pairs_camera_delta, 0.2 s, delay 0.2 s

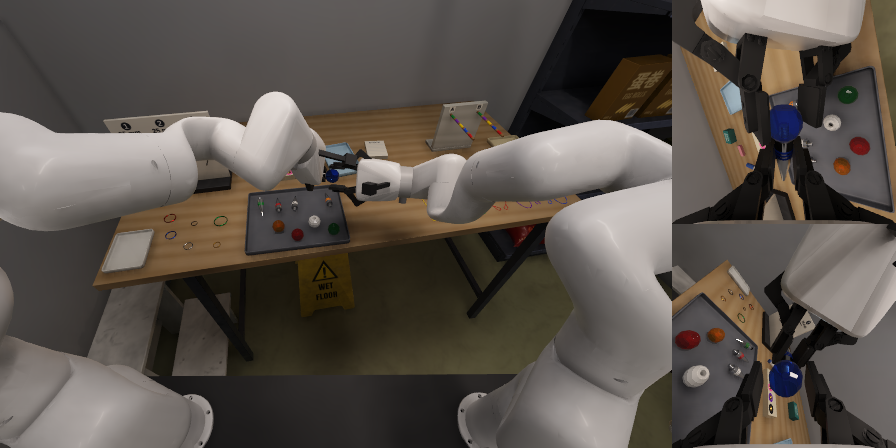R 7 -118 726, -99 -10 14, 4 -93 -36, 46. L -44 -128 715, 20 17 96, -12 98 -15, 19. Camera 644, 0 -66 -75

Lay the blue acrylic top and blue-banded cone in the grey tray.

R: position x=+10 y=+0 z=+0 grip=+2 | L: position x=-5 y=+0 z=+0 grip=-18
